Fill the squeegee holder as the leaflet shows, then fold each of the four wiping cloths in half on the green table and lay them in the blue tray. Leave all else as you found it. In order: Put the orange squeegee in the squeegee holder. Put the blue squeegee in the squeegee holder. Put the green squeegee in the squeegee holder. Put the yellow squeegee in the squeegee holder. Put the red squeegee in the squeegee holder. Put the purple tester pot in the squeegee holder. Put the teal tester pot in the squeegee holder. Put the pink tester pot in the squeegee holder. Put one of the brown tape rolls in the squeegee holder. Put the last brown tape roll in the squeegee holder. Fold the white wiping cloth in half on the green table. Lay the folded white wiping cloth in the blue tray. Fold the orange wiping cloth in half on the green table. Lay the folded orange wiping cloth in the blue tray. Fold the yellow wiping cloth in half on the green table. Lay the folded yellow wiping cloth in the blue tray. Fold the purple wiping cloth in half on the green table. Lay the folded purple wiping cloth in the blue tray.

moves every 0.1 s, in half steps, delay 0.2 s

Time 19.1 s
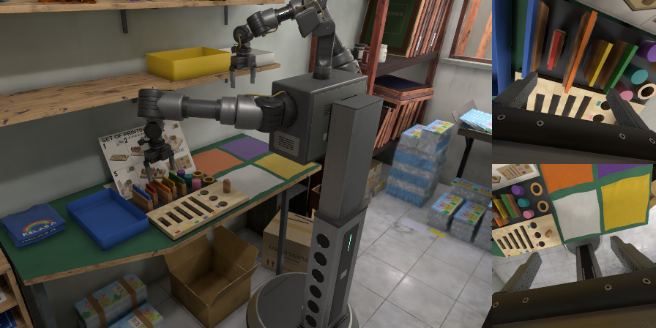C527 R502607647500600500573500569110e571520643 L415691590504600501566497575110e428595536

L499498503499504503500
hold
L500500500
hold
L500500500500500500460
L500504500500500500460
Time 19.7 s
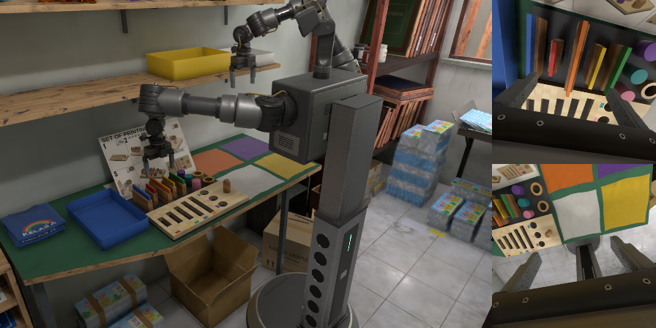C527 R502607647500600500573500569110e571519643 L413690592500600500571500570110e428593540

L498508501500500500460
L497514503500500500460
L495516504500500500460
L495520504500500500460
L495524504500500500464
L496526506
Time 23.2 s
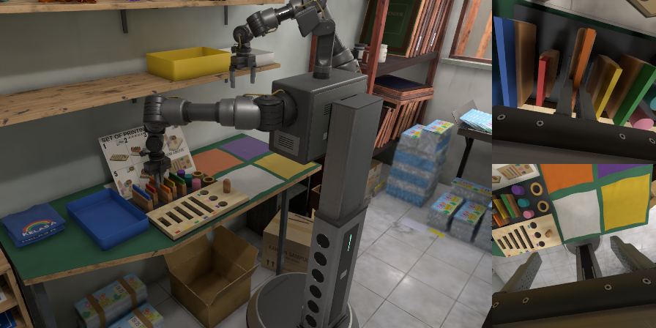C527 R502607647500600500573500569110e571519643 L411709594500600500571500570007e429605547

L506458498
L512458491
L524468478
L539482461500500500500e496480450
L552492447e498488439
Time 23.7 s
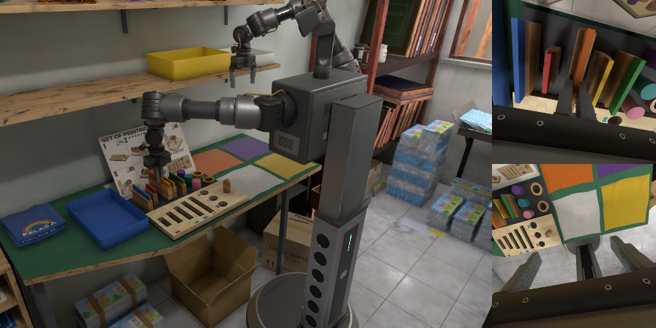C527 R502607647500600500573500569110e571519643 L412701594500600500571500570007e428600544

L558496441e499490438
L562496439
L563496441
L565500440
L564498443
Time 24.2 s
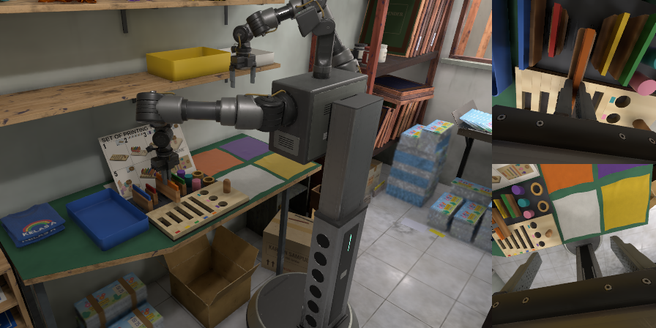C527 R502606647500600500573500569110e571519644 L423698582500600500571500570007e427597530

L566498461
L571498483
L572500504
L570502514
L562502516e495502543
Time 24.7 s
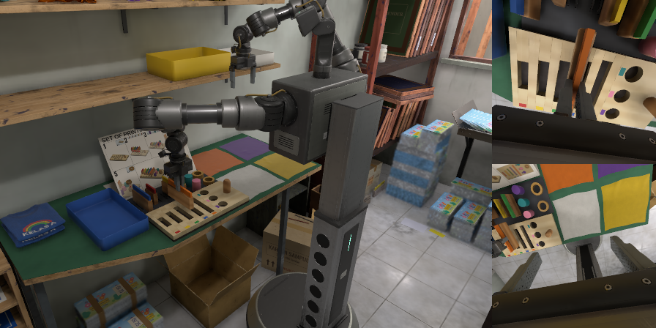C527 R502607647500600500573500569110e571519644 L440698570500600500571500570007e428598519

L555500515e496498545
L547502512
L538506509
L526510507
L517512506
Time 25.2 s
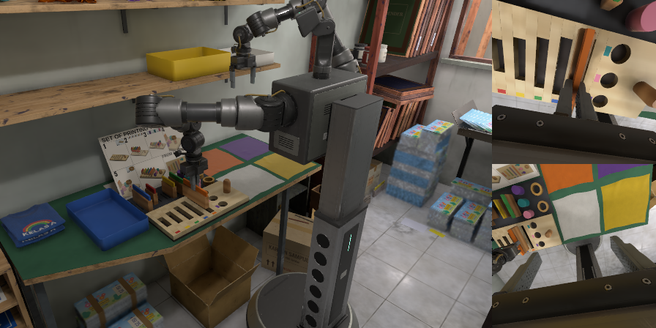C527 R502607647500600500573500569110e571520643 L454699573500600500571500570007e427599529

L510514503
L503514501
hold
hold
hold
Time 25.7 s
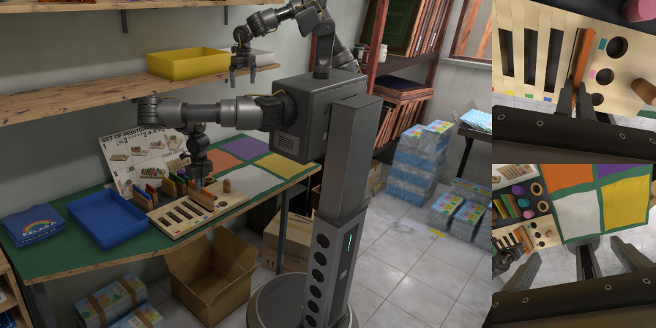C527 R502607647500600500573500569110e571520643 L458702575500600500571500571007e427602532

L502500499
L502502499
L501506497
L499510498
L500510500
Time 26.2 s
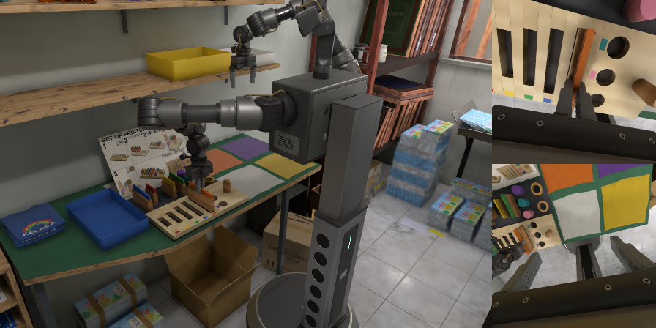C527 R502607647500600500573500569110e571520643 L458703574500600500571500570007e427602532

L501510502
L501510502
L502510499
L502510499
L500508500
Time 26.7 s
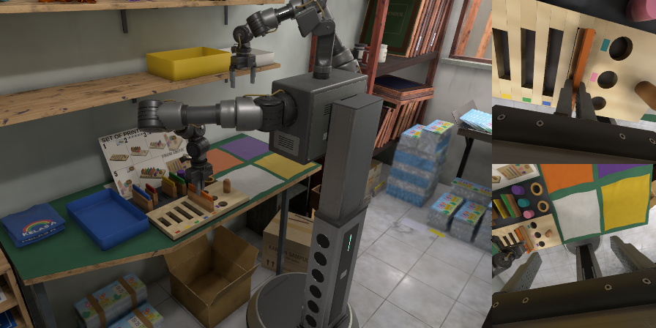C527 R502607647500600500573500569110e571520643 L458706574500600500571500570007e427604533

L500508500
L500510500
L500510500
L500510500
L500498500
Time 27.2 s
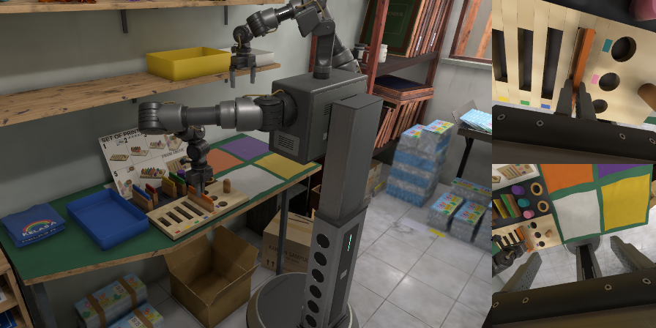C527 R502607647500600500573500569110e571520643 L458709574500600500571500570007e428606533

hold
hold
hold
hold
hold
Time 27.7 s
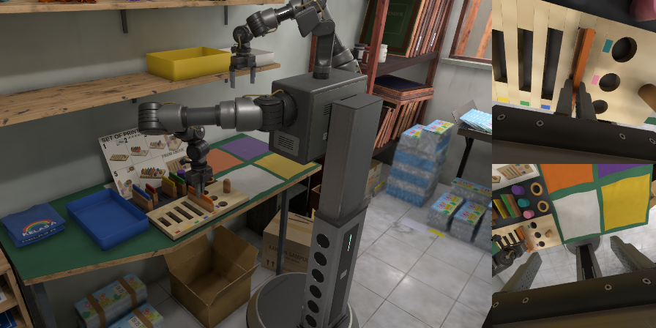C527 R502607647500600500573500569110e571520643 L458709574500600500571500570007e428606533

L503500501500500500519
hold
hold
hold
hold
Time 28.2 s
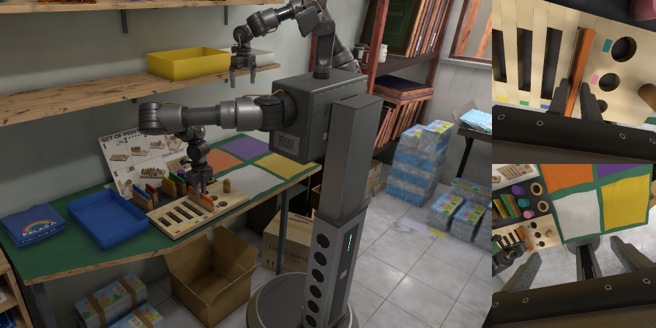C527 R502607647500600500573500569110e571520643 L458709574500600500571500570026e428606533

hold
L500490500
L499480498
L500466500
L497460499
L487458501
L470464501
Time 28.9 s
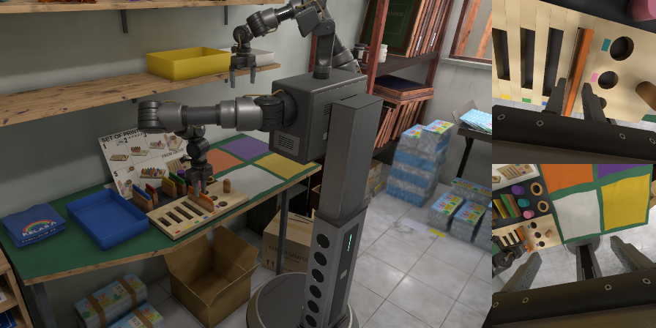C527 R502607647500600500573500569110e571520643 L458705574500600500571500570026e427604532

L446476504
L422490505
L407498504
L403498506
L402498506e500486489
